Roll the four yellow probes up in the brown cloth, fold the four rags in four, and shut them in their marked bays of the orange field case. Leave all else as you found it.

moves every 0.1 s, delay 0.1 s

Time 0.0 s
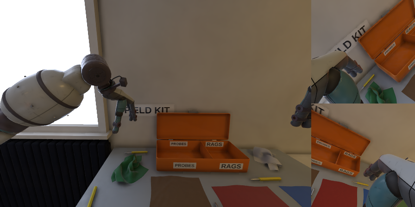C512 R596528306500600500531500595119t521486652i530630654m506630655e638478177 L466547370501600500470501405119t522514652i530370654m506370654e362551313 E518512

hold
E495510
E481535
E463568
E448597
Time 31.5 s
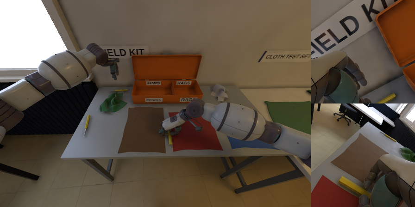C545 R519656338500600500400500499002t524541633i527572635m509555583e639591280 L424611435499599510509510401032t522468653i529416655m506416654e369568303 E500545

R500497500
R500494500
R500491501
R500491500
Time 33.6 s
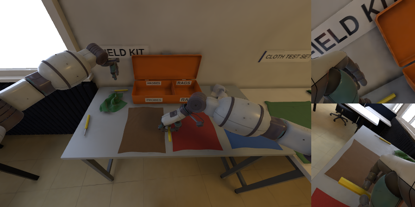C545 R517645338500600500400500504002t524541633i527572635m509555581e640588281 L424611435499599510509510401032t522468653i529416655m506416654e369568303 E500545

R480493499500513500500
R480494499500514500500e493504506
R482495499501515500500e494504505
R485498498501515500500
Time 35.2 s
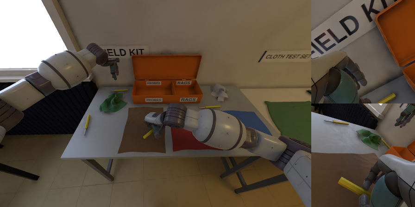C545 R494642337500600499434500575002t524541633i527572635m509555581e623605287 L424610435499599510509510401032t522468653i529416655m506416654e369568303 E500545

R487501499501514499500e478515505
R488501499500514499500
R488501499500515500500
R488501499500514500500
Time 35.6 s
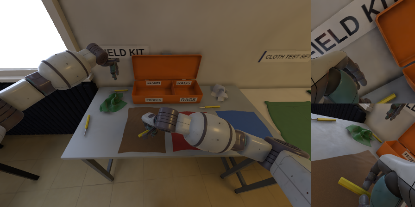C545 R490643337500600499451500587002t524541633i527572635m509555581e614611289 L424611436499599510509510401032t522468653i529416655m506416654e369568303 E500545

R488501499500514499500
R488500499501514499500
R487500499501515499500
R487501499500515499500e472511507
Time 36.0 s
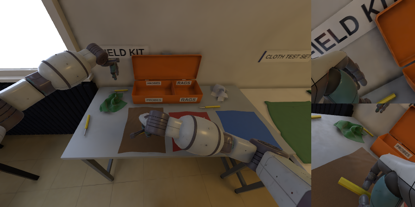C545 R485643336499600499470500595002t524541633i527572635m509555581e604617290 L424611436499599510509510401032t522468653i529416655m506416654e369568303 E500545

R487502499500514499500
R488504499500514499500
R489509499500513499500
R492515500500509499500
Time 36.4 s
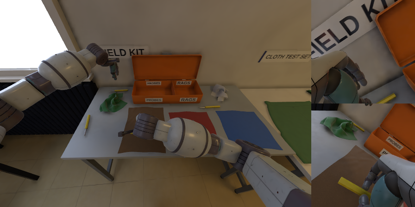C545 R480644336500600499490501600002t524541633i527572635m509555581e593622292 L424611436499599510509510401032t522468653i529416655m506416654e369568303 E500545

R496520500501505499500
R499521500
R500518499e503504495
R500513500e503501497
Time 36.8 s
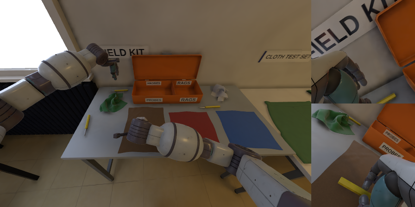C545 R478651336500600500500500600002t524541633i527572635m509555581e588627289 L424611435499599510509510401032t522468653i529416655m506416654e369568303 E500545

R500509500e503501498
R500504500
hold
hold
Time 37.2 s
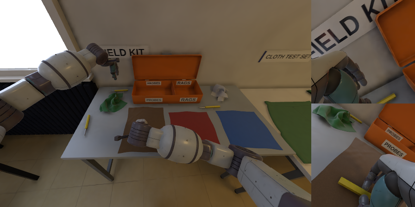C545 R478655336501600500500500600002t524541633i527572635m509555581e589627289 L424611435499599510509510401032t522468653i529416655m506416654e369568303 E500545

hold
Ri500498499
Rt500501500i500499500
Rt500499500i500501500
hold
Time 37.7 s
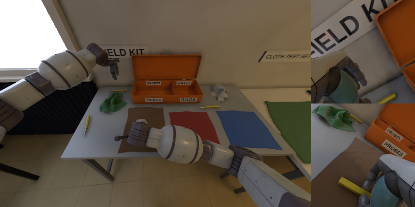C545 R478655336500600500500500600002t524541633i527572635m509555581e589627289 L424611435499599510509510401032t522468653i529416655m506416654e369568303 E500545

Rt500499500i500502500m500500501
Rt500495500i499506500m500499506
Rt500494500i499508500m500500507
Rm500500508
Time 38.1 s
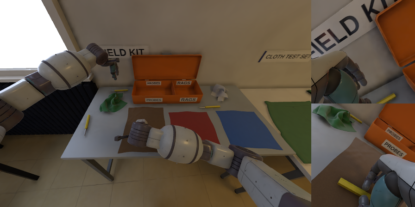C545 R478655336500600500500500600005t524539633i527575635m509554583e589627289 L424611435499599510509510401032t522468653i529416655m506416654e369568303 E500545

Rt500498500m500500506
Rm500500504
hold
hold
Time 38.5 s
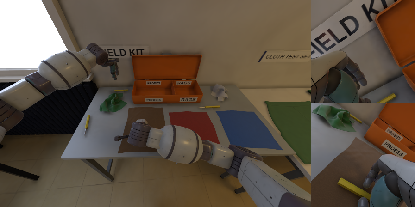C545 R478655336500600500500500600013t524534633i526581635m509554592e589627289 L424611435499599510509510401032t522468653i529416655m506416654e369568303 E500545

R500495500m500500501
R500487500
R500477500
R502470501
R511465505500500501500e506487511
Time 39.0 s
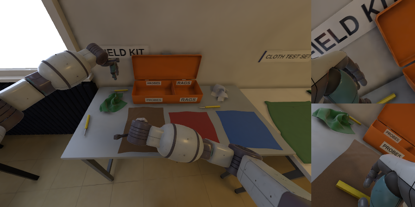C545 R478650336500600500499500600013t524534633i526581635m509554593e589626290 L424611435499599510509510401032t522468653i529416655m506416654e369568303 E500545

R522465508e517483509
R534474513e529483503
R541483515e536485496
R545490516e540485491
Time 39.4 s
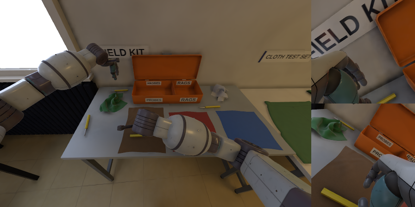C545 R486637339499600500499500600013t524534633i526581635m509554593e595620293 L424611436500599510509510401032t522468653i529416655m506416654e369568303 E500545

R545490517499499500500e541483489
R545490517e540482487
R544490517e539482486
R545491516e538481484
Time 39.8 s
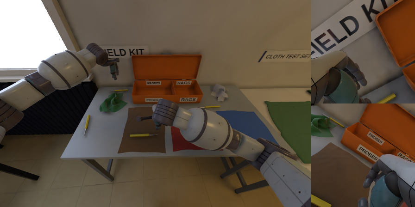C545 R504632345499600499498501600013t524534633i526581635m509554593e611614288 L424610435499599510509510401032t522468653i529416655m506416654e369568303 E500545

R545492516e537480483
R545491517
R545491517501499500500
R545491517
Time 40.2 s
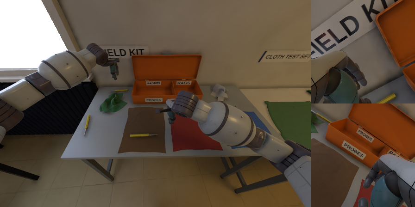C545 R522629352499600499498501600013t524534633i526581635m509554593e626606282 L424611436499599510509510401032t522468653i529416655m506416654e369568303 E500545

R545491516
R544490516500500500500e529477483
R544490517e528476483
R545491518
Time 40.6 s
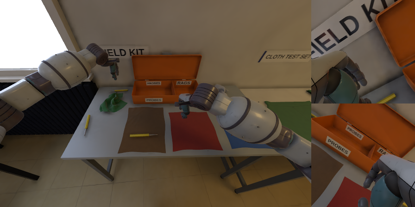C545 R540625359500600500497500600013t524534633i526581635m509554593e639597274 L424611435499599510509510401032t522468653i529416655m506416654e369568303 E500545

R545492517500499500500
R545496518
R544499520
R543504522
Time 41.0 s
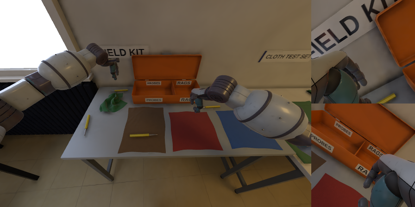C545 R559622366500600500496500600013t524534633i526581635m509554593e648589267 L424611435499599510509510401032t522468653i529416655m506416654e369568303 E500545

R542507523500499500500
R542509523e511488489
R542509523501499500500
R543509523
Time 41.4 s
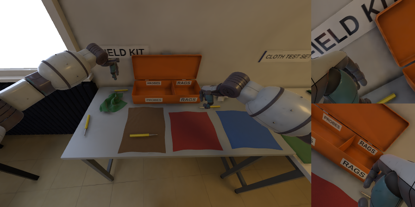C545 R576625375500600499495501600013t524534633i526581635m509554593e653584262 L424611435499599510509510401032t522468653i529416655m506416654e369568303 E500545

R542510523
R542510523501499500500
R541511523
R536518522
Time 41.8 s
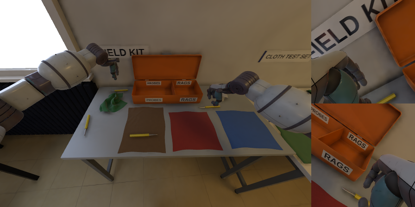C545 R593628384500600499493501600013t524534633i526581635m509554593e655582260 L424610435499599510509510401032t522468653i529416655m506416654e369568303 E500545

R529527520
R518533515
R509532510e494509504
R502526506
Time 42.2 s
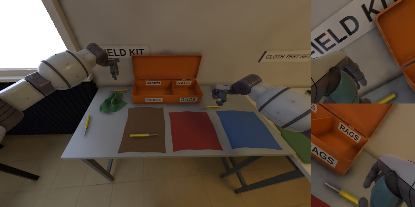C545 R606640393499600499493501600013t524534633i526581635m509554593e653585261 L424611435499599510509510401032t522468653i529416655m506416654e369568303 E500545

R500517503
R499510500
R500503500
hold
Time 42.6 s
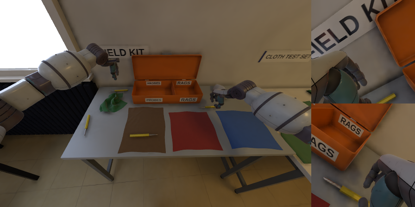C545 R606646394499600500493500600013t524534633i526581635m509554593e652587261 L424611435499599510509510401032t522468653i529416655m506416654e369568303 E500545

hold
R499501500
R499503500
R499506501
R499508501
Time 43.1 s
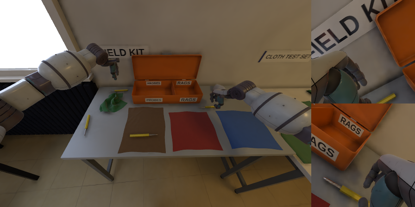C545 R606647394500600500493500600013t524534633i526581635m509554593e652587261 L424611436499599510509510401032t522468653i529416655m506416654e369568303 E500545

R499510501
R499512501
R499511501
R499509501500500499500
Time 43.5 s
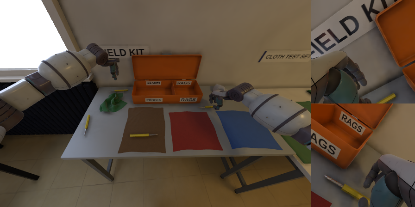C545 R605651395499600500493500600013t524534633i526581635m509554593e651589262 L424611435499599510509510401032t522468653i529416655m506416654e369568303 E500545

R499506501
R499505500
hold
hold
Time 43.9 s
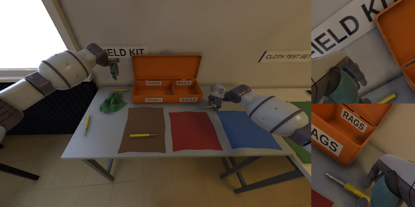C545 R605654395500600500493500600013t524534633i526581635m509554593e650590262 L424611435499599510509510401032t522468653i529416655m506416654e369568303 E500545

R500500500
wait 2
R500501500
R500502500
R500503500
R500503500
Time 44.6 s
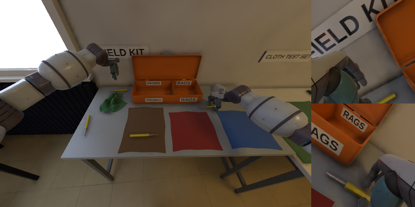C545 R605654395500600500493500600013t524534633i526581635m509554593e650591262 L424611436499599510509510401032t522468653i529416655m506416654e369568303 E500545

R500503500
R500503500
R500503500
R500503500
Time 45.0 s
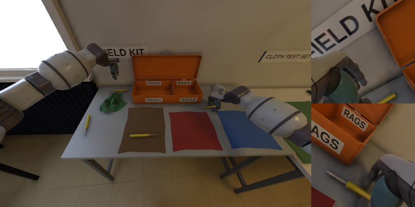C545 R605655395500600500493500600013t524534633i526581635m509554593e650591262 L424611435499599510509510401032t522468653i529416655m506416654e369568303 E500545

R500503500
R500503500
R500504500t500500501
R500500500i499501501
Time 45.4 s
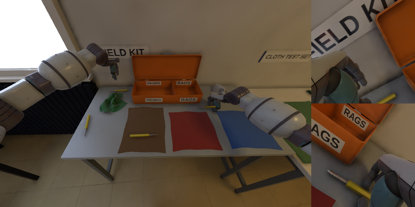C545 R605656395500600500493500600013t524534633i526581634m509554593e649591262 L424611436499599510509510401032t522468653i529416655m506416654e369568303 E500545

hold
hold
hold
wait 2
Ri499501501
